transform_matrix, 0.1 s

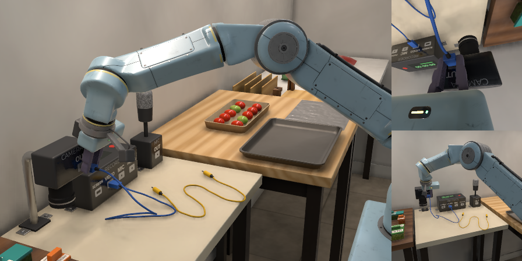R 693 319 149, 33 0 -94, 0 100 0, 20. Base. Camera 103 1030 554, 41 -85 -34, -90 -43 -1
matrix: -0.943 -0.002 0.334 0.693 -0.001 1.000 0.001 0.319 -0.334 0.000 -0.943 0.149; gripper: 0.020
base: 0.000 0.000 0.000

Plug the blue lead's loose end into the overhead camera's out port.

matrix: -0.940 -0.006 0.340 0.703 -0.005 1.000 0.003 0.319 -0.340 0.001 -0.940 0.149; gripper: 0.000
